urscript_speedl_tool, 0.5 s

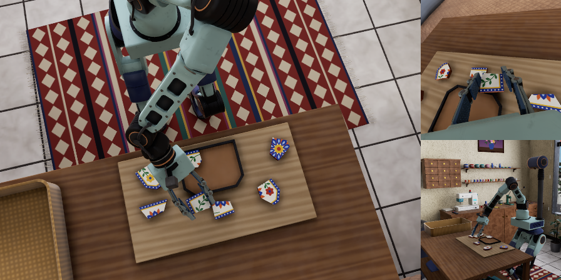R -27 981 54, 45 68 -58, -79 0 -62, 57. Camera 1062, 1 97 24, 100 -1 0

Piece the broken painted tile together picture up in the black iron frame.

speedl(in_tool([-0.019, -0.058, -0.023, -0.53, 0.00, 0.51]), a=5)
rq_move(175)
